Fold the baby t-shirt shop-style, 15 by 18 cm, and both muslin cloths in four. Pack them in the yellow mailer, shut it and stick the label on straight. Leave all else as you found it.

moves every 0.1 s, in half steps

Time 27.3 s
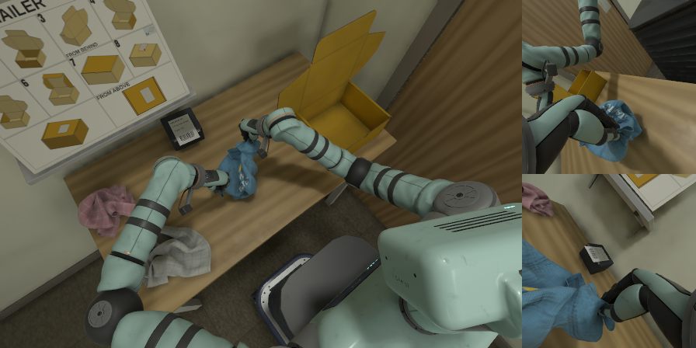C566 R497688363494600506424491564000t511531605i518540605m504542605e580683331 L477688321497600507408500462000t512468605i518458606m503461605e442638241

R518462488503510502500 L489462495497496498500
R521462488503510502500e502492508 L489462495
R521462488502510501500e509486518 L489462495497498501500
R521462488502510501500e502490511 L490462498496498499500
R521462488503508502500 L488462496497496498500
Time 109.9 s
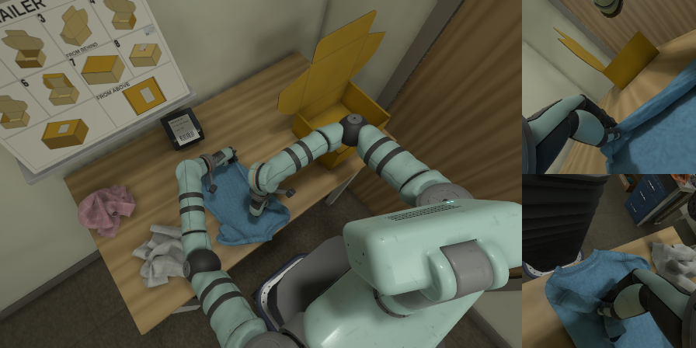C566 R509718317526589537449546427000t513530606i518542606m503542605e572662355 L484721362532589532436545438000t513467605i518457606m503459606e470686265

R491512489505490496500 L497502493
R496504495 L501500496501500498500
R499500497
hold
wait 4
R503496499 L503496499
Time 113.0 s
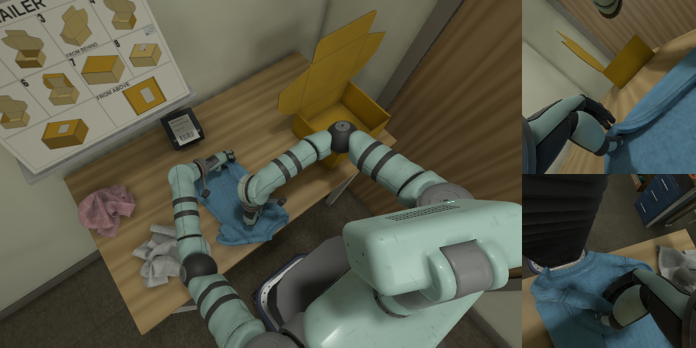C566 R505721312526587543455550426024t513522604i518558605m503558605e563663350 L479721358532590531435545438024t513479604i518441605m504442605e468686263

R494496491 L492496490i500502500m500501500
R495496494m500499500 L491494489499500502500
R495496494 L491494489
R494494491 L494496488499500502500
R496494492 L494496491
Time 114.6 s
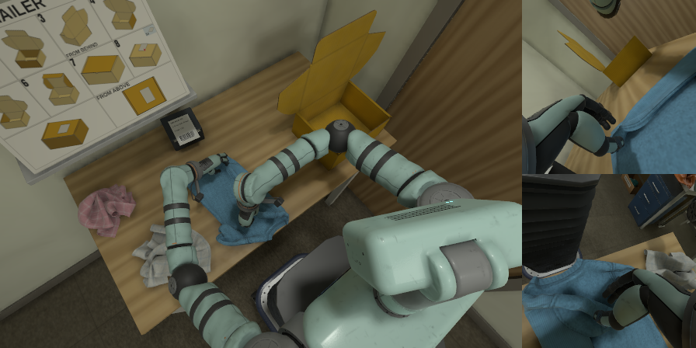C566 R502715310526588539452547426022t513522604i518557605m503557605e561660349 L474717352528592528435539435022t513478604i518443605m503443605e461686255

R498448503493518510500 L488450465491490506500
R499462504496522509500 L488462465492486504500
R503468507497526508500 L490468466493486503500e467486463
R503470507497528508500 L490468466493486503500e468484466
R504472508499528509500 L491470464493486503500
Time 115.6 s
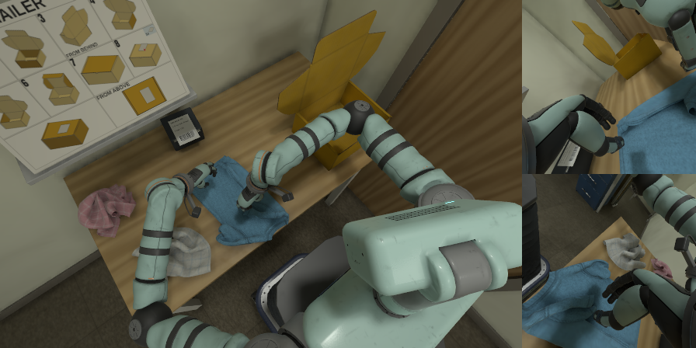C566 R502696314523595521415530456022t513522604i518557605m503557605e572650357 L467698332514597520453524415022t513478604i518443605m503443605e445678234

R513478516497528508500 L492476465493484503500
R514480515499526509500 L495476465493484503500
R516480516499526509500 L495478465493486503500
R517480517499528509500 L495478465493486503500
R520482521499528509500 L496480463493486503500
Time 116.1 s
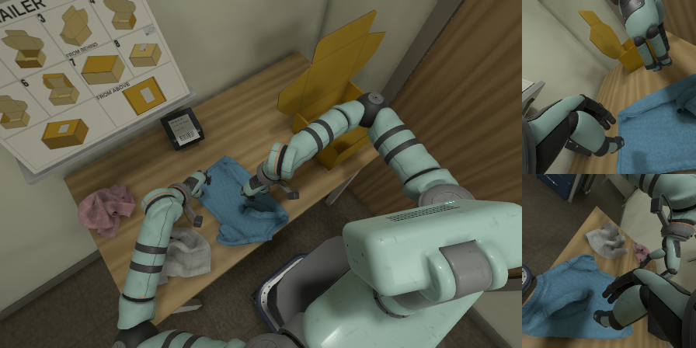C566 R505692318520597514405522477022t513522604i518557605m503557605e579646361 L465693323509598516465519408022t513478604i518443605m503443605e441672225

R521484522498526510500e536502508 L498482464493486503500
R523484523498526510500e536502508 L498482464493486503500
R524486524499528509500e536496508 L498482464492486502500
R524488524497528508500 L500486466492486502500
R526488525497528508500 L500486466493484503500
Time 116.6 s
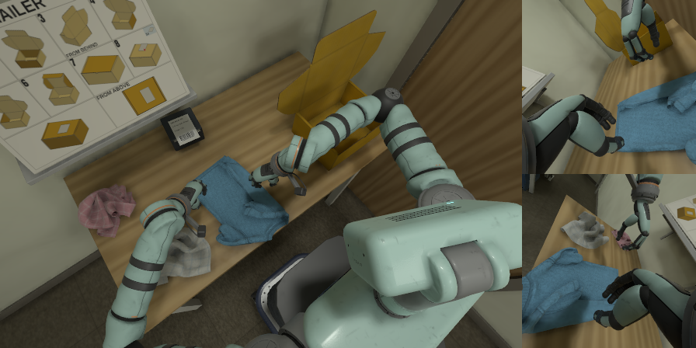C566 R511688326513599506401512505022t513522604i518557605m503557605e590645364 L464688312505599510479511403022t513478604i518443605m503443605e438666217

R529490528499526509500 L500488466493484503500
R531490529499526509500 L502488465493486503500
R533490530499528509500 L502490465493486503500
R535492530499528509500 L502490465493486503500
R536494532499528509500 L505492465493486503500
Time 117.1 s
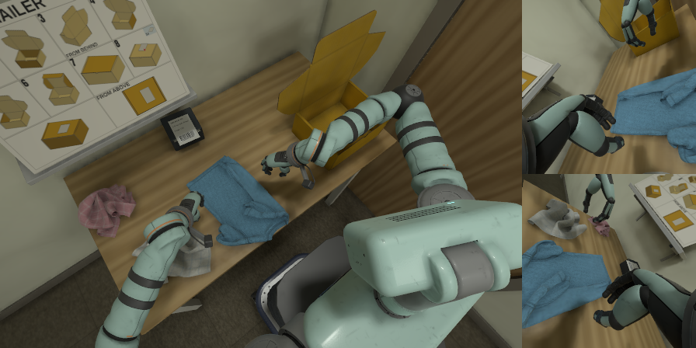C566 R519686334505600502405504531022t513522604i518557605m503557605e603643365 L464686302501600505493505400022t513478604i518443605m503443605e437659209

R536494532500526507500 L507494466493486503500
R531496526498522506500 L505496472494488501500
R522498520499516504500 L505496479497492501500
R514498512499508502500 L504496488497496501500
hold
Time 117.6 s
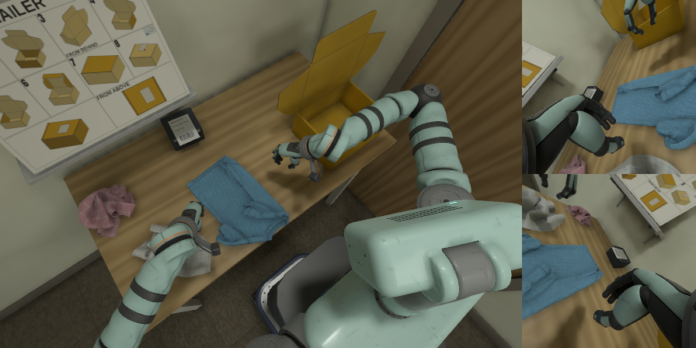C566 R525686341500600500412500547022t513522604i518557605m503557605e612642365 L465686296500600501503501400022t513478604i518443605m503443605e436654205

hold
hold
L501498498 B500501500
B500509500
B500523500
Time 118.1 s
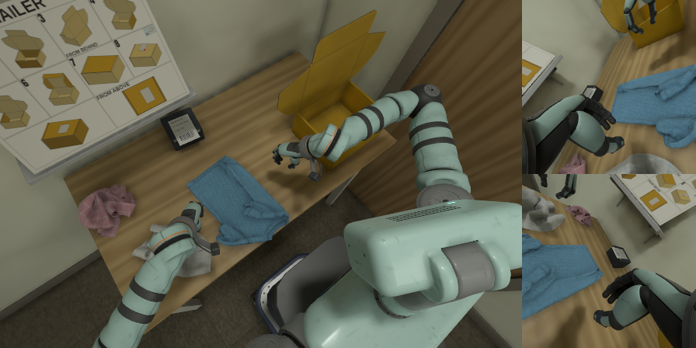C566 R525686341500600499412500547022t513522604i518557605m503557605e611642364 L464686296500600500503500400022t513478604i518443605m503443605e435654204

B500536500
B500541500
B500537500
B500524500
hold
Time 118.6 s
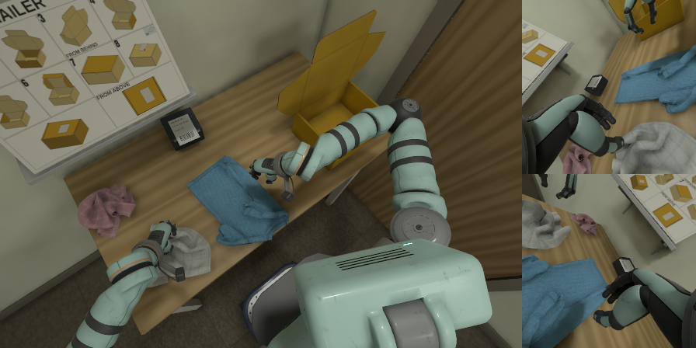C566 R507685327501600500412501547022t513522604i518557605m503557605e597642353 L447686282501600501503501400022t513478604i518443605m503443605e421654193

hold
hold
hold
hold
hold
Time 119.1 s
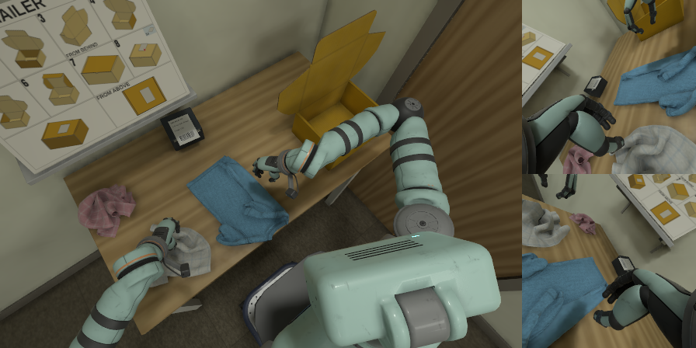C566 R510686329500600499412500547022t513522604i518557605m503557605e597642353 L449686284500600500503500400022t513478604i518443605m503443605e421654193

hold
hold
hold
hold
R483498500500494500500 L510498500t500503500i500497500m500497500
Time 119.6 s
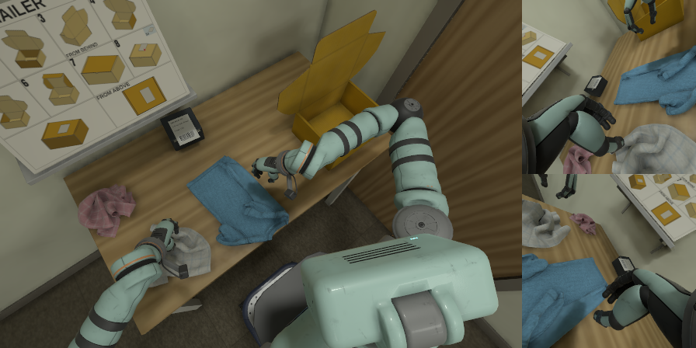C566 R510686329500600500412500547022t513522604i518557605m503557605e597642353 L449686284500600500503500400022t513478604i518443605m503443605e421654193

R462500503500488500500 L522498500500502500500
R442506506500484500500 L532500503
R429508507500480500500 L541502504500504500500
R427510507502476501500 L543504505
R428510509501476503500 L543504505500504500500
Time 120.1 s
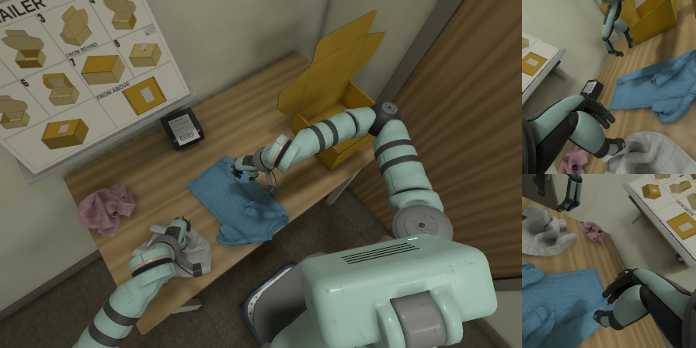C566 R493688331501600500405501532022t513522604i518557605m503557605e584647353 L458687286500600500500500400028t512481604i518441605m503440605e420656199

R431512508501476503500 L541506504
R435514506502476501500 L539508503500504500500
R438514505502476501500 L538512502
R439516507501476503500 L537514503500504500500
R444518507501476503500 L534514504
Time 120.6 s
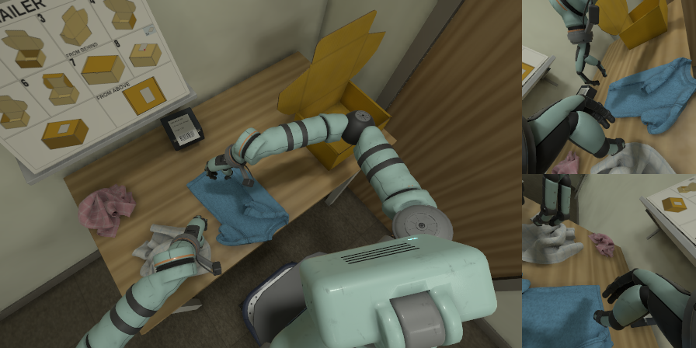C566 R475693332501600500400501510022t513522604i518557605m503557605e569653350 L468691287500600500497500400028t512481604i518441605m503440605e421661207

R449518506501476503500 L532516503501504498500
R452520506501476503500 L529518503
R453520504502476501500 L528520502500504500500
R458522505502476501500 L526520501
R463522504502476501500 L525522503500504500500
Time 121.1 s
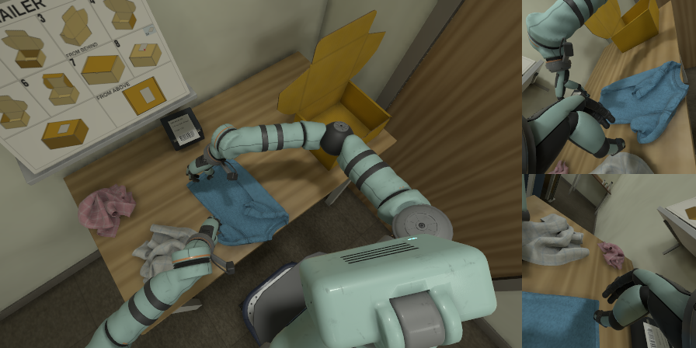C566 R462698334501600500401501488022t513522604i518557605m503557605e556658344 L475696288500600500494500400028t512481604i518441605m503440605e423667213

R466524503501476503500 L522522503
R469524503501478503500 L522524500500504500500
R473524503500478500500 L517526500
R476524503500476500500 L514526500500504500500
R482524502502476501500 L514526500
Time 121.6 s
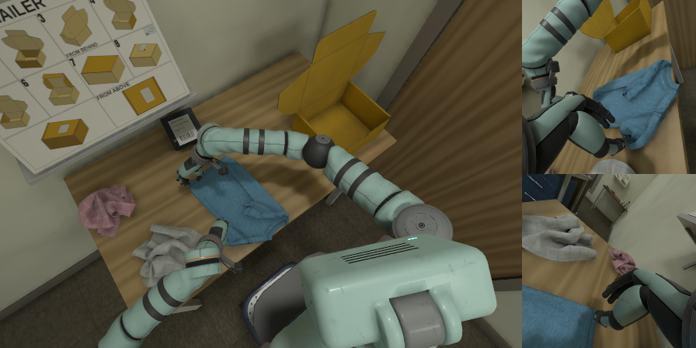C566 R453706335501600499406500466022t513522604i518557605m503557605e545662336 L480703289500600500491500400028t513481604i518441605m503440605e426674214

R487526501502476501500 L512526501500502500500e515530496
R490526500502476501500 L510528500500504500500
R494528498502478501500 L508530498
R498528499502482501500 L506530499502502501500
R501528498502488501500 L503532499
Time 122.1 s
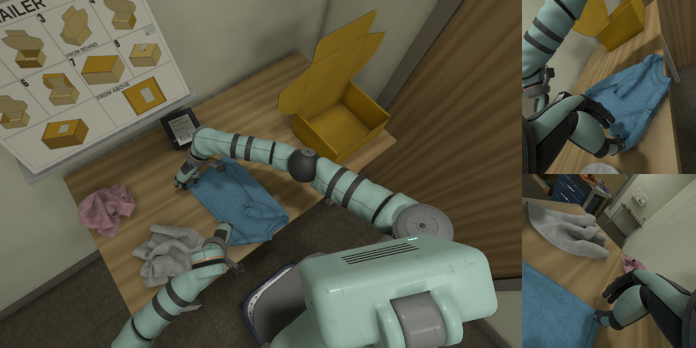C566 R449715335500600500416500445022t513522604i518557605m503557605e535663327 L482713289500600500488500401028t513481604i518441605m503440605e430681212

R504532498 L503542499500502500500
R504534498 L503546499
R503528499500500500500 L500538500
R504518498 L501528498
R505508496 L503514499
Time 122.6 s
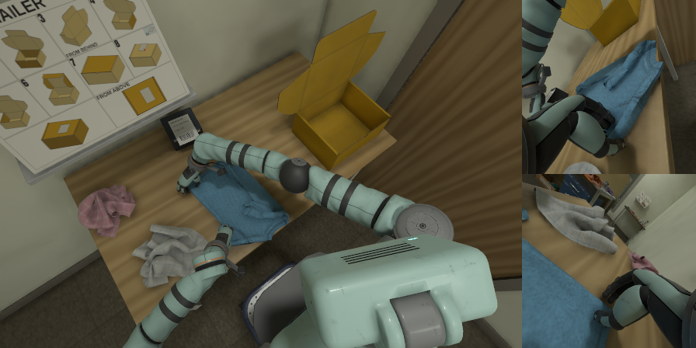C566 R448724335500600499418499443022t513522604i518557605m503557605e530664320 L482724289500600500487500401028t513481604i518441605m503440605e433687208

L503502499
hold
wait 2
Lm501500500
hold
R507498497 L503498499
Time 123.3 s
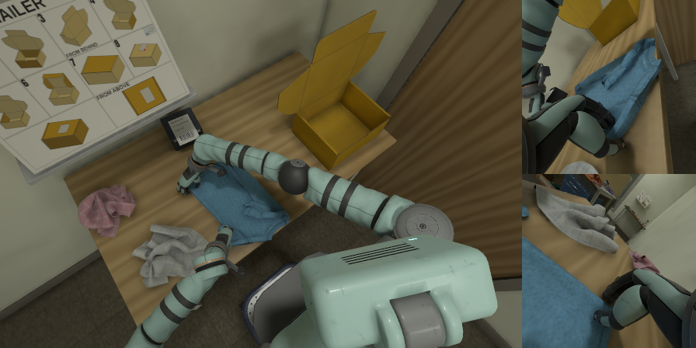C566 R448725335500600500418500443022t513522604i518557605m503557605e529664319 L482725289500600500487500401028t512481604i518441605m504440605e433687208

R507500497 L503500499m500500501
R507500497
L503500499m500499501
hold
Rt500499501
R504500498
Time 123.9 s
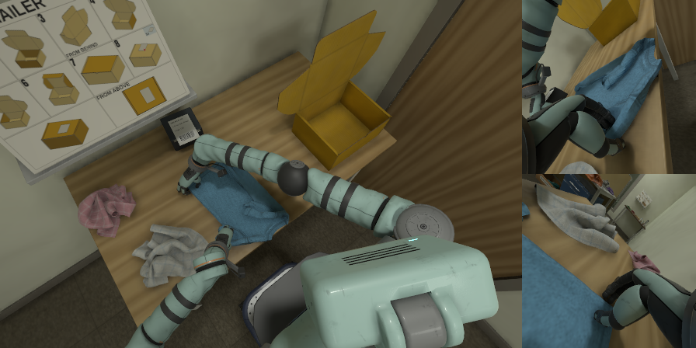C566 R448725335500600500418500443022t513523604i518557605m503557605e529664318 L482725289500600500487500401028t512481604i518441605m504441605e433687208

hold
hold
hold
Rt499499500e505508506
R508500498t499505500i500497500m500496500 L502500501t500496500i500504500m500505500
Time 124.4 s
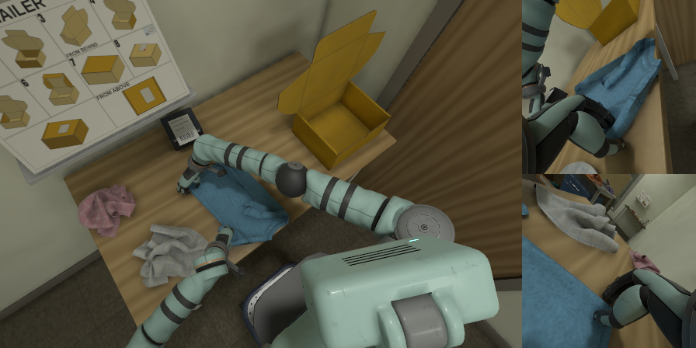C566 R448725335500600500418500443022t513522605i518557605m503557605e527663317 L482725289500600500487500401028t512481604i518441605m504441605e433688208

R510500500t500505500 L502500504
R509500501t500505500m500496500 L503500507i500504500m500505500
R509500501t500505499i500497500m500495500 L503500507t500497500i500504500m500505500
R510500500t500505500i500497501 L502500504t500497500i500504500m500504500
R510500500i500497500m500495500 L502502504t500497500i500504500m500504500
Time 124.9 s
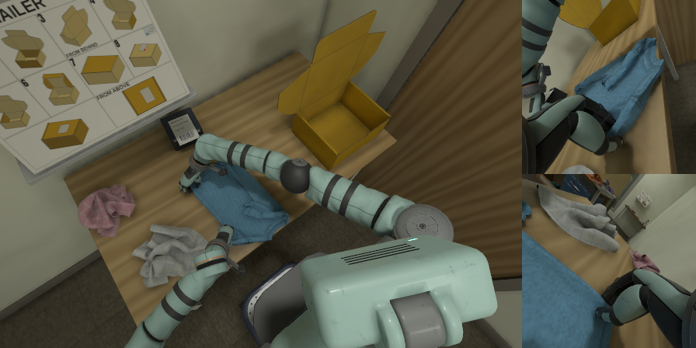C566 R449725336500600500418500443011t513528604i518553605m503551605e531665321 L482725291500600500487500401017t513476604i518447605m504448605e434688209

R510500500t500504500i500496500m500495500 L503502507t500497500i500504500m500504500
R509500501t500505500i500494500m500495500 L503500507t500497500i500504500m500503501
R509500501t500505500m500495500 L504500505t500496500i500504500m500503501
R510500500i500495500m500495500 L502502504t500496500i500503500m500503501
R510500500t500505500i500494500m500494500 L502502504t500496500i500504500m500503501
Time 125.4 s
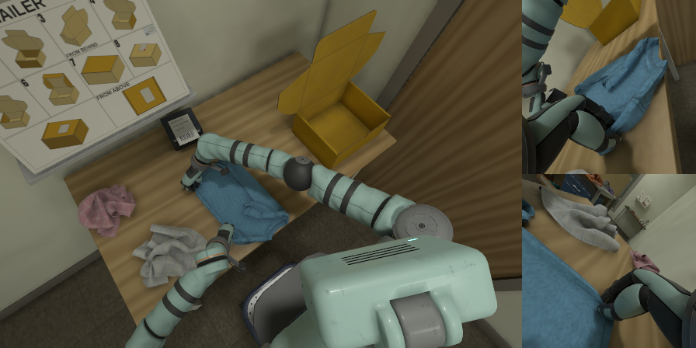C566 R450725337500600500418500443001t513533605i518548606m503546606e533666323 L482725292500600500487500401007t513473604i518453605m504454604e434688211

Rt500506499i500493499m500494499 Lt500496500m500503501
Rt500507499i500492498m500493499 Lt500495500i500504501m500503501
Rt501510497i499492497m501494497 Lt500495500i500504500m500504501
Rt503526488i498482492m502489494 Lt500494499i500505499m500499500
Rt505539477i496474485m502485490 Lt500495499m500501500
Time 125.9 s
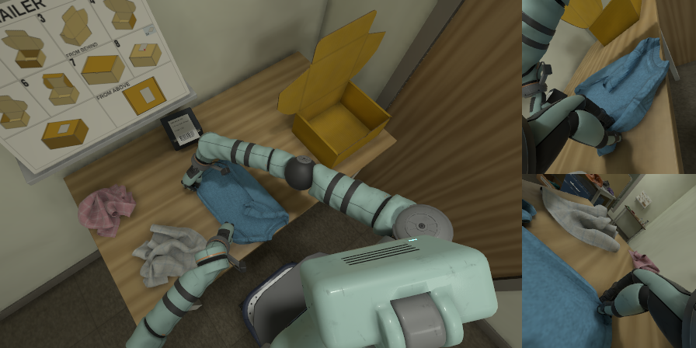C566 R451725337500600500418500443000t513533606i518545606m504544607e534667323 L482725293500600501487501401001t513471605i518457606m504458605e434688211

Rt506543473i497470483m501482489 L501502498t502482493i499511495m500505497
Lt504468484i498520490m501510495
Lt506459474i497526484m501514492
hold
hold
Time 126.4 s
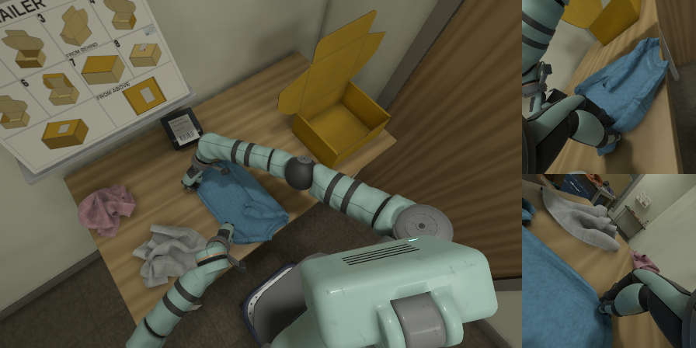C566 R451725337500600500418500443000t512534606i518544606m503544607e534667324 L482725293500600500487500401000t513469605i518458605m504459605e434688211

hold
Re492504487 Li497527484
hold
Re493510485
Lm501513492
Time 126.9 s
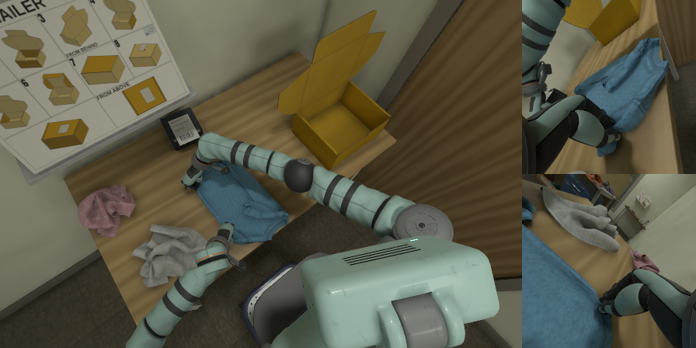C566 R451725337500600500418499443000t512534606i518544606m503544607e533668321 L482725293500600500487500401000t513469605i518458605m504460604e434688211

R504498501e497510491 L500496500499502502500i497527483
R504496501499500502500e499508497 L502488501497504501500t506459474
R506490499498498503500e509504504 L502476501494508501500
R507484500498498506500e511506508 L503464502493514503500
R509482501497498508500 L507462505493516503500
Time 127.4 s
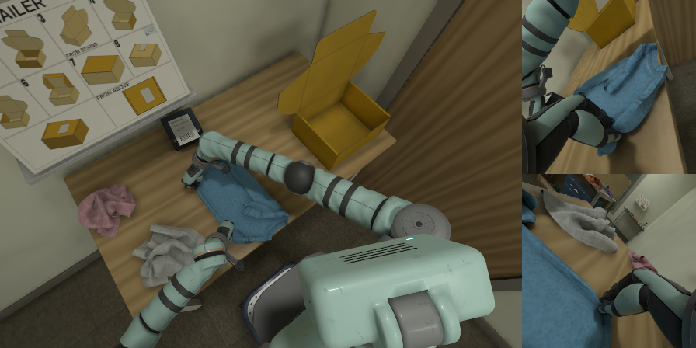C566 R451724337497600498418497442000t512534606i518544606m503544607e535671322 L482721293499600497480497402000t513469605i518458605m504460604e432684215

R509482501494498508500 L508464503493516503500m501512493
R507484500494498508500 L508470503492516502500
R507488500495498507500 L507478505492516502500
R509490501495498507500 L507484507493516503500
R510492502494500508500 L510486507492518504500
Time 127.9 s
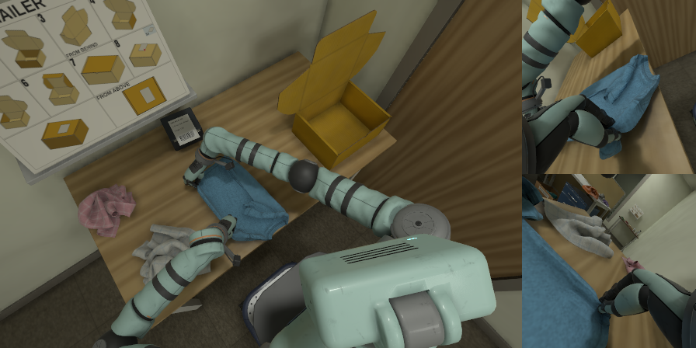C566 R452721338491599494420489441000t512534606i518544606m503544607e538673324 L484714295496599490466490407000t514469605i518458605m504461604e429677222

R510492502494500508500 L514488507492520504500
R510490502495498507500 L516490511492520504500
R510492502495498507500 L516490511492518504500
R510494502494498508500 L516490511492518504500
R510494502494498508500 L518492513495520504500
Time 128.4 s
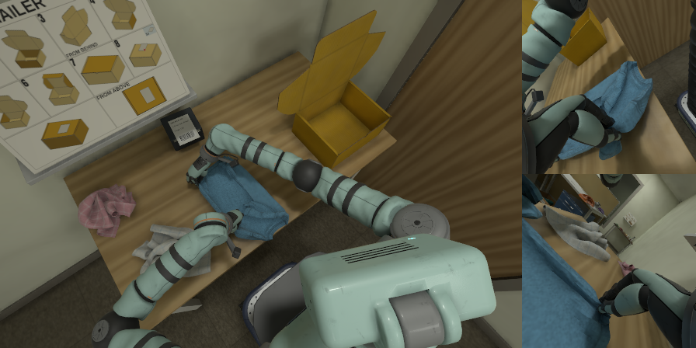C566 R453720339485598489421481441000t512534605i518543606m503544607e541675325 L487712297490598484451482415000t514469605i518458605m504461604e430672232

R509494504495498507500 L518492513495520504500
R509494504495498507500 L518494513492520504500
R510496502495498507500 L516496511492518504500
R510498502495498507500 L516496511494518505500
R509496501494498508500 L516498511494518508500
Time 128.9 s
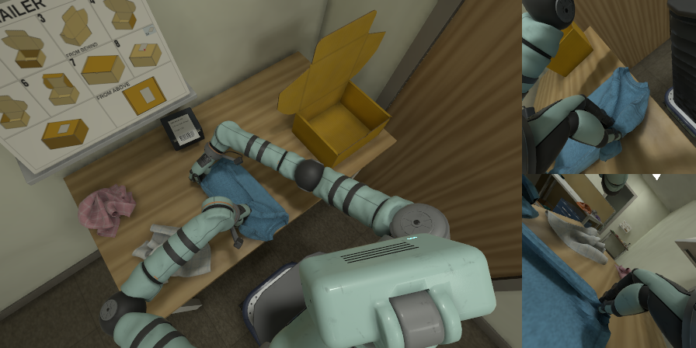C566 R455719341479596484424473441000t512534605i518543606m503544607e542677326 L491711301483597480437474426000t514469605i518458605m504461604e433670241

R509498501494498508500 L516502511494518508500
R510498502494498508500 L516504511494518508500
R510500502494498508500 L518506510493518510500
R508500503494498508500 L518506510493518510500
R508500503494498508500 L516508511494518508500
